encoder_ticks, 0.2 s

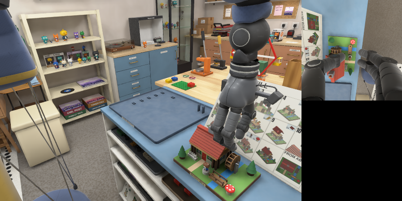R joints 70 104 -83 98 -75 2 -86, 400 -892 221, 1 0 -100, -99 17 -1, 34, tips 0 -29 176, 15 27 178, -15 27 178. Torso joints 850. Camera -47 -1036 544, 63 64 -43, 69 -72 -7
2840,3228,1098,3159,1194,2074,1075,34,0,-29,176,15,27,178,-15,27,178,850

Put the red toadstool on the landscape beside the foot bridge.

2848,3230,1148,3204,1132,2076,1117,34,0,-28,176,15,28,178,-15,28,178,849
